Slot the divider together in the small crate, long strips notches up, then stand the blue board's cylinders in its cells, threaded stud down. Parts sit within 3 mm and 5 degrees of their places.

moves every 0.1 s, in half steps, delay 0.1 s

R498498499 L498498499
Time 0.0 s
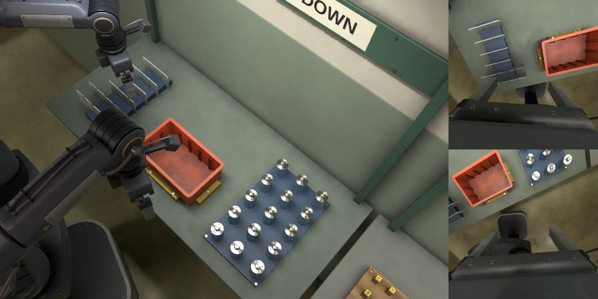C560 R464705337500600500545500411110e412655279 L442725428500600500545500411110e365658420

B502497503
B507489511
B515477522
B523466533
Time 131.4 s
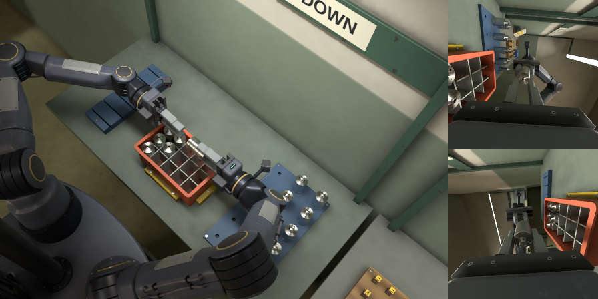C560 R493737383428503569502600498035e518678293 L483737395572502431501400499020e363729443

R496496501504500502500 L499498499499502499500
L499498499
L499500499500500500500
hold
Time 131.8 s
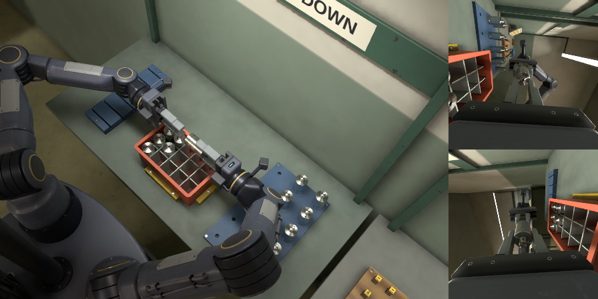C560 R493737384428500569500600500035e518679294 L483737395572500430500400500020e363730443

R500498497
hold
hold
L509498489
L517498481
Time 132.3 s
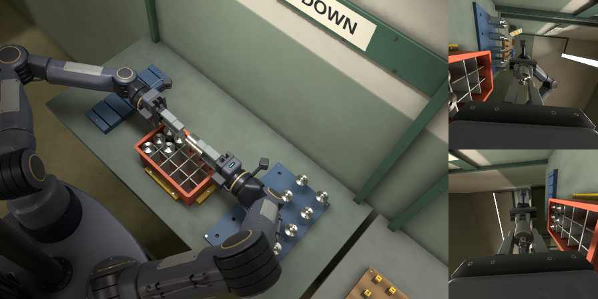C560 R493737384428500569500600500035e518679294 L483737395572500431500400500020e363730443

L519500476
L515500481
L510498485
L507498490
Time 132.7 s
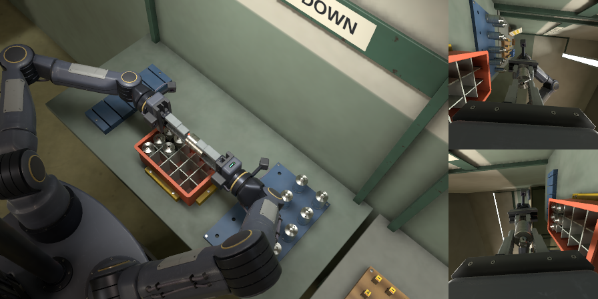C560 R493737384428500569500600500035e518679294 L486737391572500430500400500020e367730444

hold
L502498496
L500498497500500500479
hold
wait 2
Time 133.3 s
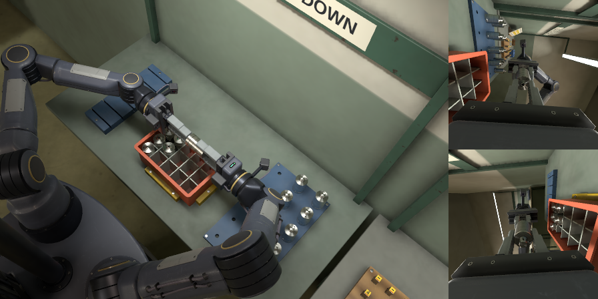C560 R494737384428500569500600500035e518679293 L487737390572500431500400500020e368730444

hold
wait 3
R496500501500500500515
hold
hold
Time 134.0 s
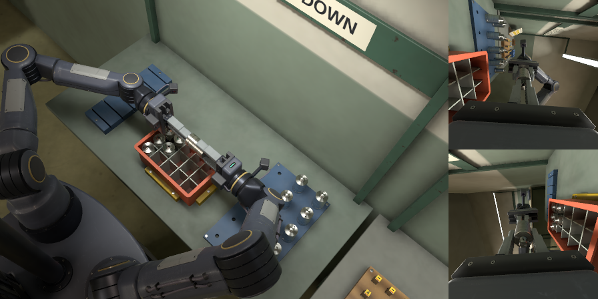C560 R493737384428500569500600500035e518679293 L487737390572500431500400500008e368730444

hold
hold
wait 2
L500498497
R503498492 L494498503
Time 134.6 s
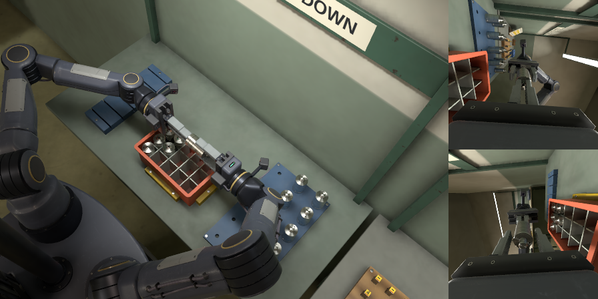C560 R493737384428500569500600500050e518679294 L488737390572500431500400500008e369730444

R513500482499500499500 L483498511501500501500
R526504470494500494500 L477500514507500507500
R536510460488500487500 L479504507515500516500
R539516454481500480500 L483508500521500522500
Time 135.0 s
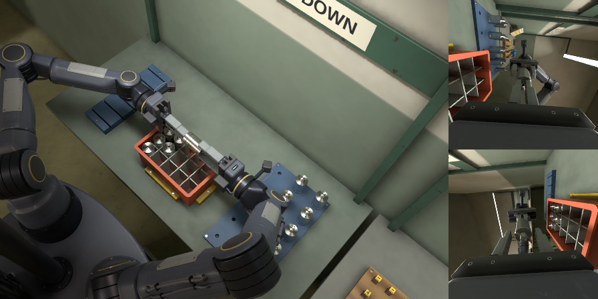C560 R497738380428503569503600498050e516677291 L485737392572505431504400497008e365723443

R532522458475500474500 L483508494526500525500
R528524463472500471500 L482508492526500528500
R525524465472500471500 L480506494528500529500
R526524467472500471500 L480508497528500529500
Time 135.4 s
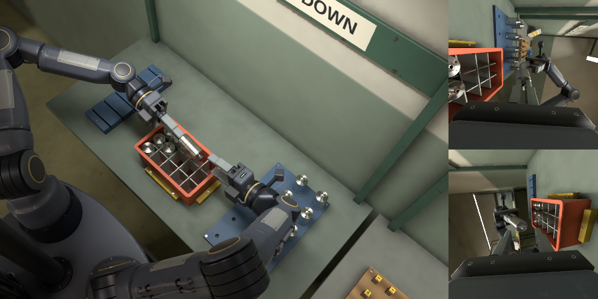C560 R504742372431528567520596480050e509670288 L481739391569531434522405479008e366700437

R525524465472500471500 L482508498526500528500
R526524464471500470500 L480508497526500528500
R526522464472500471500 L480506497526500528500
R526522464472498471500 L479506498526500528500
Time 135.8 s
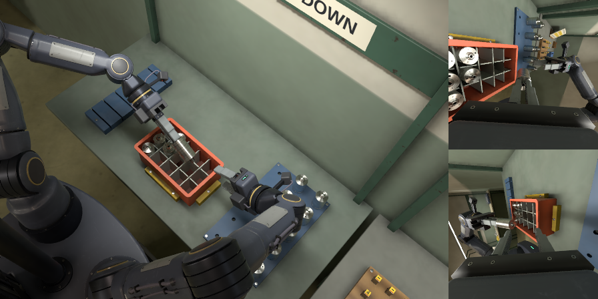C560 R509748365440555558539584462050e503665286 L478741391560556443541417461008e369680425

R526522464472500471500 L480506499526500528500
R528522463471500470500 L477504499529500528500
R528520463472500471500 L477504499529500528500
R528520463472500471500 L477504499526500528500
